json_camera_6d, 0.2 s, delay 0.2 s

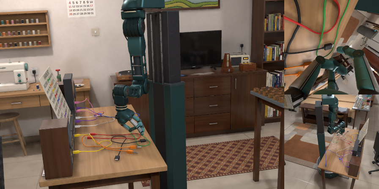R -13 200 1676, 64 76 13, 76 -61 -20, 37, tips 0 29 107, 22 13 152, -22 13 153. Base. Camera 628, -5 -97 -23
{"arm": {"position": [-0.013, 0.200, 1.676], "rotation": [0.076, -0.228, 0.971, 0.765, -0.611, -0.204], "gripper": 0.037, "thumb": [0.000, 0.029, 0.107], "index": [0.022, 0.013, 0.152], "middle": [-0.022, 0.013, 0.153]}, "base": [0.000, 0.000, 0.000]}

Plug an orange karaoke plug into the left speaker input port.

{"arm": {"position": [-0.015, 0.200, 1.672], "rotation": [0.084, -0.232, 0.969, 0.762, -0.611, -0.213], "gripper": 0.037, "thumb": [0.000, 0.029, 0.106], "index": [0.022, 0.013, 0.152], "middle": [-0.022, 0.013, 0.153]}, "base": [0.000, 0.000, 0.001]}
